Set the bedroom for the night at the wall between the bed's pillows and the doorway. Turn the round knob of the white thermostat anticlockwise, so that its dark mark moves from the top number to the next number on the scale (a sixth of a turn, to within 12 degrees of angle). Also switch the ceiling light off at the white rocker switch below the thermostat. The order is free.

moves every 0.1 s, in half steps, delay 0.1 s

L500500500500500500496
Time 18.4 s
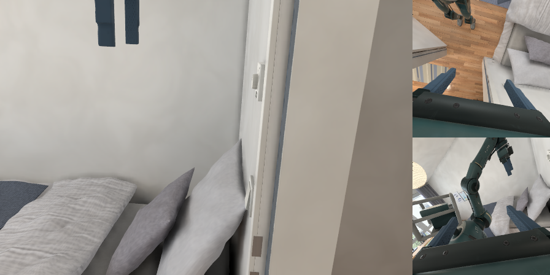C517 R454496279456508590586531539110e448555203 L465503384500600500506500600110e418484338

L507504514502502496500
L516512533505506488490
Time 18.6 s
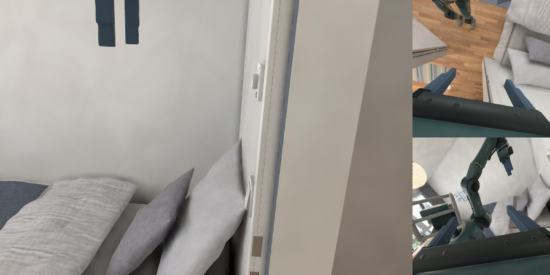C517 R454496279456508590586531539110e448555203 L465503385501600501507499600106e418484338

L527522556509512479500
L537526574512514473493
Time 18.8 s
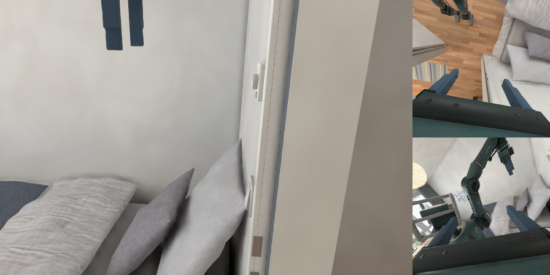C517 R454496279456508590586531539110e448555203 L467504388506600502509497600098e418484338

L541526582514516471500e491492525
L541526582516516471493e491494525
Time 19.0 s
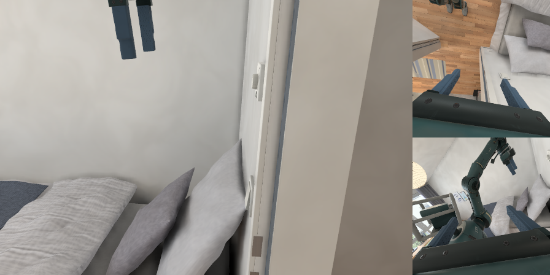C517 R454496279456508590586531539110e448555203 L472508399518598507516490598091e417483342

L541526578516518469500e505500518
L541524576516516469492e513504513
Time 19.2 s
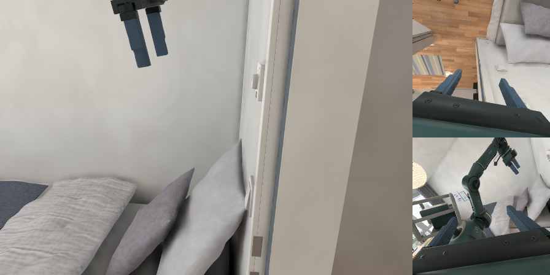C517 R454496279456508590586531539110e448555203 L475510405526596510519484597084e417483343

L541522574516516469500e507500520
L538522570516516469493e507502524
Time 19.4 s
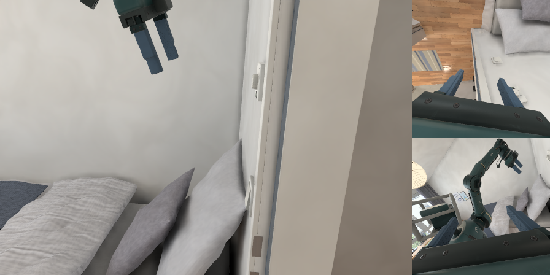C517 R454496279456508590586531539110e448555203 L480513413537592514523477595076e418483345

L536520568516516469500e508502528
L538520566516516469493e512504529
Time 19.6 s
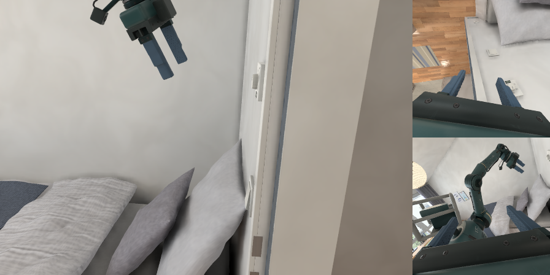C517 R454496279456508590586531539110e448555203 L483515420548586516525469592069e419483347

L538518562514518469500e506502536
L536516560514518469493e501500542
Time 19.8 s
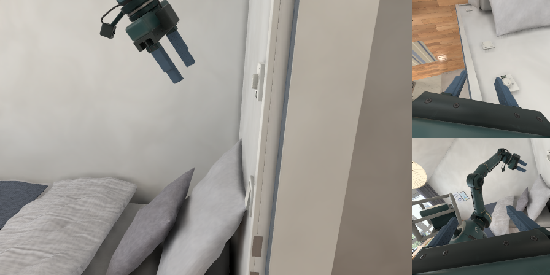C517 R454496279456508590586531539110e448555203 L488517426558580517527461588062e420483351

L533514556516516469500e503504542
L533512552516516469495e505506542
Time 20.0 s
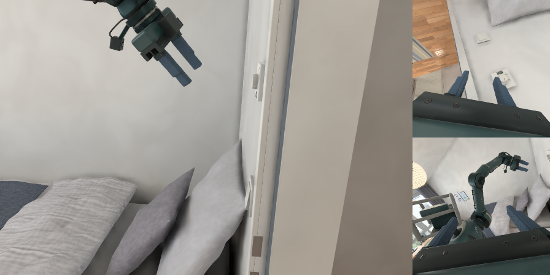C517 R454496279456508590586531539110e448555203 L491519433568572517528454584055e420484355

L533512548514516469500e503508548
L533510546514518469500e501508554
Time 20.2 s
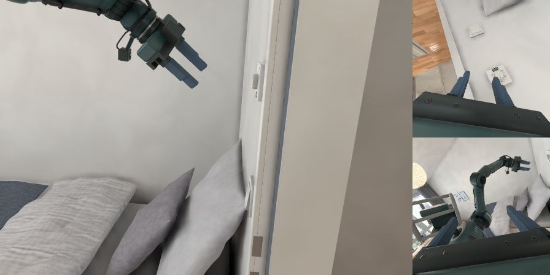C517 R454496279456508590586531539110e448555203 L495520438576563516527446580050e421484360

L531510542514518469500e503512554
L530508540516516469500e505516552
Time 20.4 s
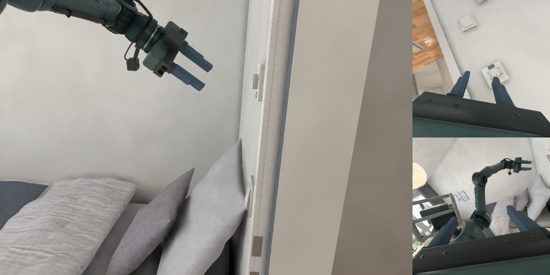C517 R454496279456508590586531539110e448555203 L498521443583553514526439575050e421485365

L530508534516516469500e507520552
L528506530514516469500e509524552
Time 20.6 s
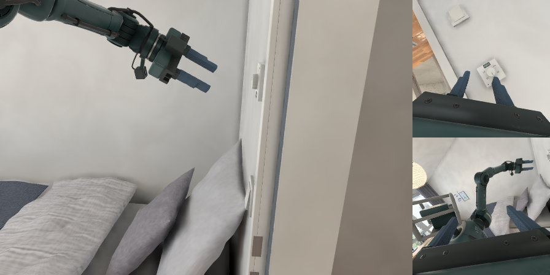C517 R454496279456508590586531539110e448555203 L501522447589543512523433570050e422487371

L526502528514516469500e507524554
L526502524516516469500
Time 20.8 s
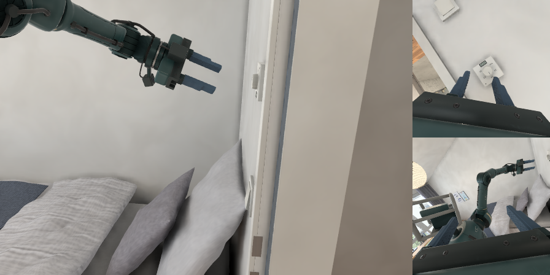C517 R454496279456508590586531539110e448555203 L504523450594532508520427565050e423489376

L525500519516516469500
L523498513514516469500
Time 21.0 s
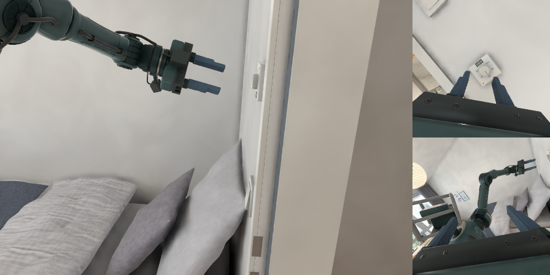C517 R454496279456508590586531539110e448555203 L507523452598521504515421560050e423492382

L518496507512516473500e510532539
L514496503513514477500e516530527
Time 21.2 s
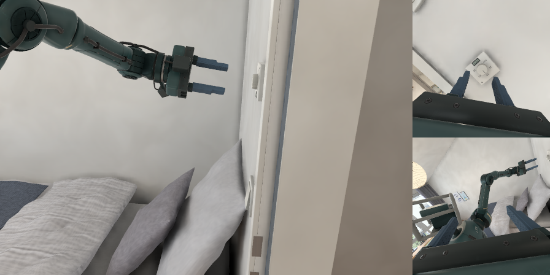C517 R454496279456508590586531539110e448555202 L510522454600508498508416554050e423497390

L510498499509510483500e509520519
L504498498505504490500e501510512
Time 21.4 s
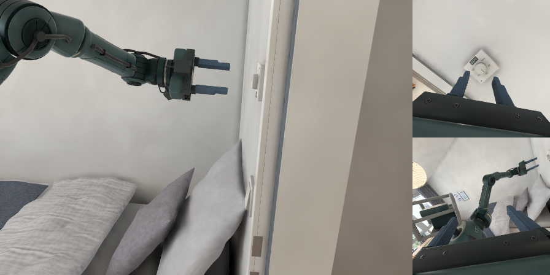C517 R454496279456508590586531539110e448555203 L511522454600503495506414551050e424498391

L500498500502502494500
hold
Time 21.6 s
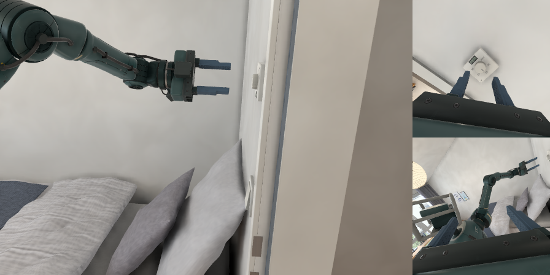C517 R454496279456508590586531539110e448555203 L511522453600500493503413550050e424500393

hold
L504502498
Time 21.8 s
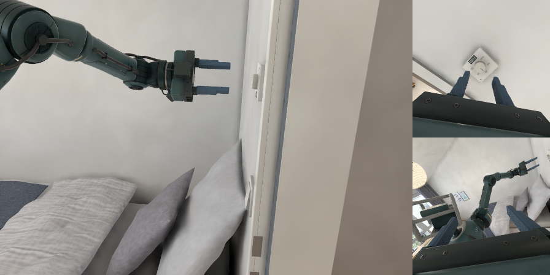C517 R454496279456508590586531539110e448555203 L511522454600499493503413550050e424500393

L518502499
L536504498
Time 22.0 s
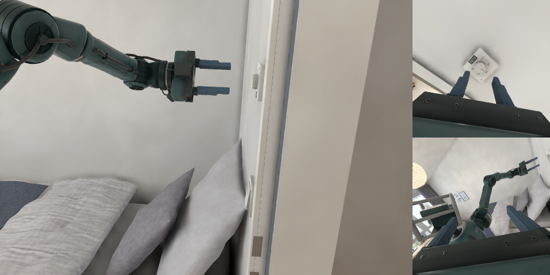C517 R454496279456508590586531539110e448555203 L513522453600500493503413550050e425500393

L548504499
L550504499
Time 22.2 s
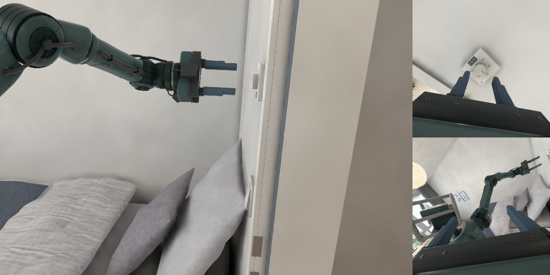C517 R454496279456508590586531539110e448555203 L516522453600500493503413550050e426501393

L544502497
L534500498
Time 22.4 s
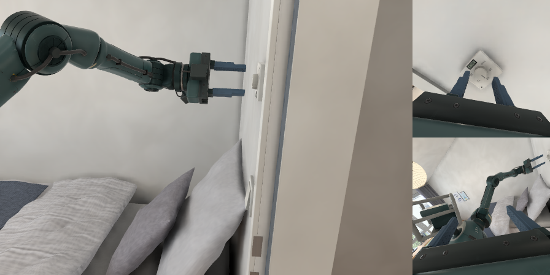C517 R454496279456508590586531539110e448555203 L521523453600500493503413550050e429504394

L524500499
L516500499
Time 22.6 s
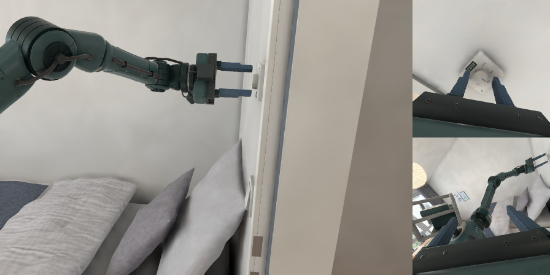C517 R454496279456508590586531539110e448555203 L525523453600500493503413550050e432507394

L508500500
hold
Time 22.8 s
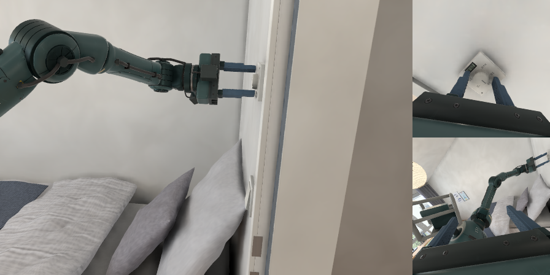C517 R454496279456508590586531539110e448555203 L526523453600500493503413550050e432507394

L500500500
L500500500500500500466
hold
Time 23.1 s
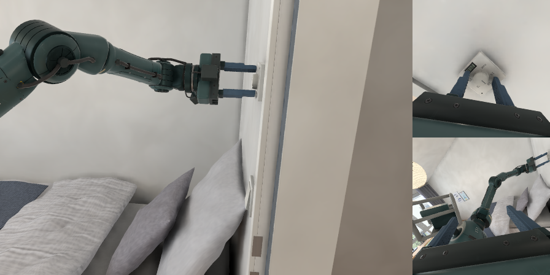C517 R454496279456508590586531539110e448555203 L526523453600500493503413550050e432507394

hold
hold
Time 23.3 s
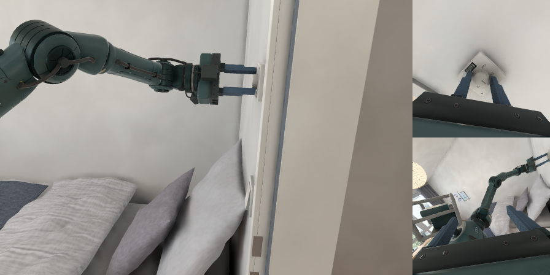C517 R454496279456508590586531539110e448555203 L526523453600500493503413550034e432508394

hold
hold
L500498500496500500500
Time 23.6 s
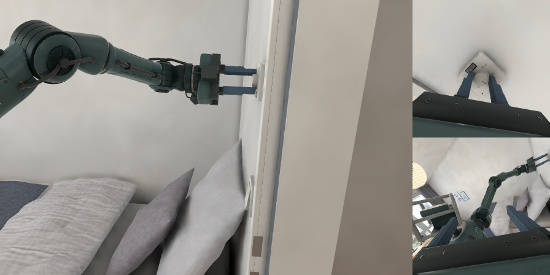C517 R454496279456508590586531539110e448555203 L526523453600500493503413550034e432507394

L500498500478500501500
L500498500458500503500
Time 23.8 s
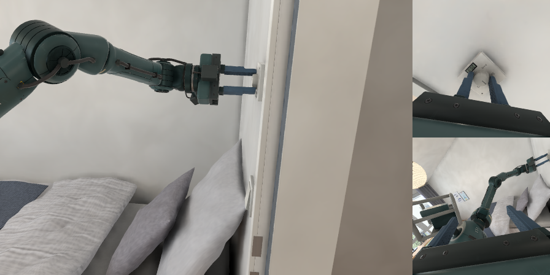C517 R454496279456508590586531539110e448555203 L526523453600500493504415552034e432507394

L500498500434500506500
L500498500416500507500
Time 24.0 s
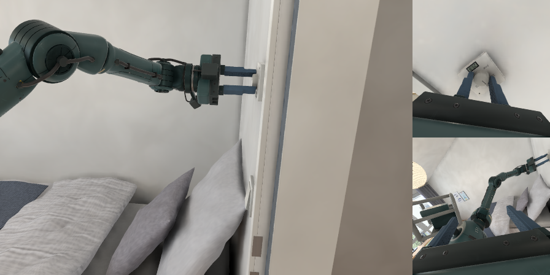C517 R454496279456508590586531539110e448555203 L526523453600500493505426567034e432507395

L500498500408500508500e500498500
L500498500410500507500
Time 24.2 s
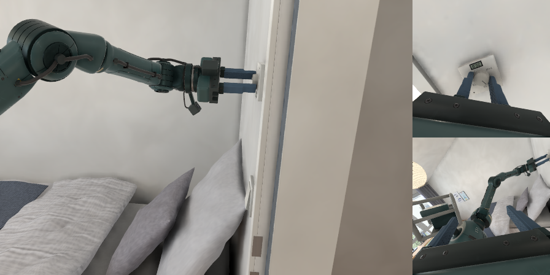C517 R454496279456508590586531539110e448555203 L526523453600500493506451587034e431507395

L500498500424500505500
L500498500442502504500
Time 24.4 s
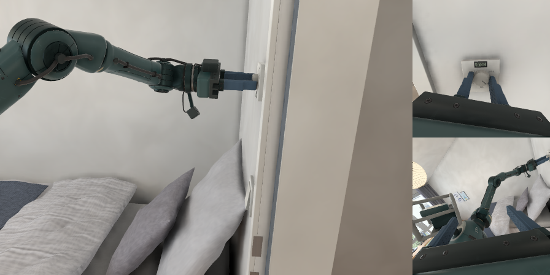C517 R454496279456508590586531540110e448555203 L526523453600500493506480598034e431507395

L500498500466502502500
hold
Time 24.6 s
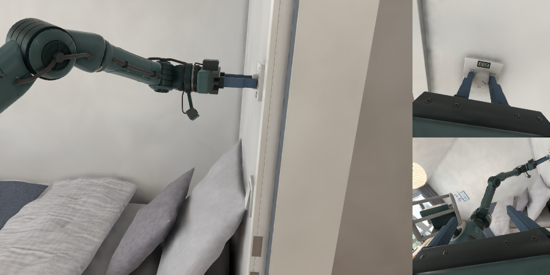C517 R454496279456508590586531539110e448555203 L526523453600500493507499600034e430506396

hold
hold
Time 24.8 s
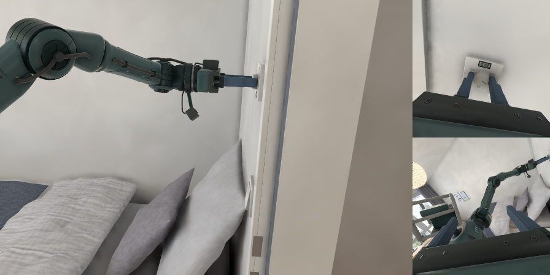C517 R454496279456508590586531539110e448555203 L526523453600500493507501600034e430506396

L500498500502502500512
hold
L500498500
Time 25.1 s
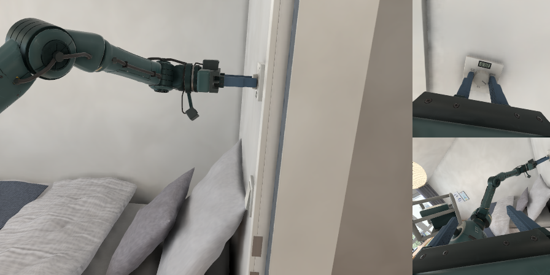C517 R454496279456508590586531539110e448555203 L526523453600500494506501600036e430506396

L500502500500500500500
L488504501
